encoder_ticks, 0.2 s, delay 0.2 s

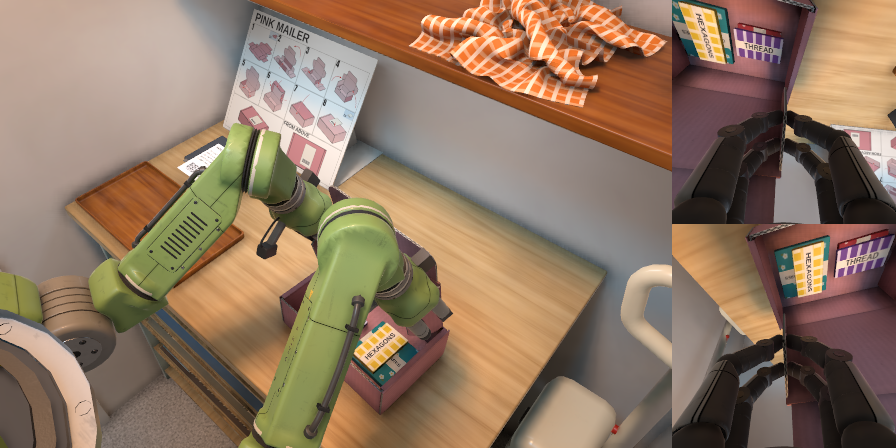R joints -16 -8 36 101 122 127 71, 539 -127 978, 49 -10 -87, 26 96 4, 0, tips 18 -5 145, 18 8 145, -18 8 146, -18 -4 145. L joints -19 -5 36 97 127 124 68, 556 81 979, 50 1 -87, -10 99 -4, 0, tips 18 6 145, 18 -6 146, -18 -9 146, -18 4 145. Torso joints 745. Base. Camera 146 -325 1580, 51 48 -71, 68 -73 0
1866,1953,2459,3199,3432,3488,2859,0,18,-5,145,18,8,145,-18,8,146,-18,-4,145,1832,1996,2455,3150,3490,3455,2819,0,18,6,145,18,-6,146,-18,-9,146,-18,4,145,745,0,0,2048

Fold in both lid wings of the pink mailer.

1750,1776,2222,3415,3488,2924,3329,0,18,19,130,18,-26,123,-18,-30,119,-18,28,123,1763,1799,2236,3383,3611,2863,3230,0,18,-21,128,18,30,120,-18,31,118,-18,-27,125,745,0,0,2048
